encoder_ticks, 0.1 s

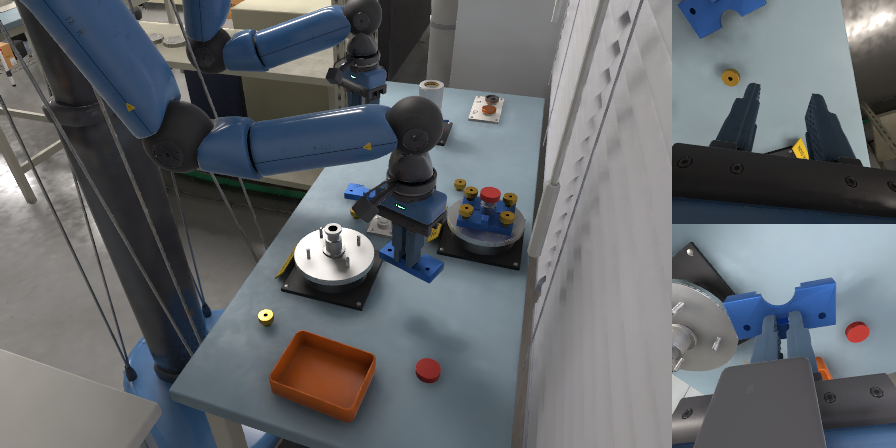R joints -17 17 83 0 -99 -54, 525 -83 109, 1 0 -100, 94 -33 1, 11. L joints 16 -15 123 0 -108 42, 325 287 130, 0 0 -100, -85 52 0, 45. Torso joints 805. Base. Camera 654 -668 643, -31 72 -62, 93 36 -4
1858,2243,2992,2045,916,1432,11,2233,1875,3452,2048,820,2530,45,805,0,0,2048

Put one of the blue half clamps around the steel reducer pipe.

1870,2153,3171,2045,822,1351,0,2233,1874,3452,2048,821,2530,45,805,0,0,2048
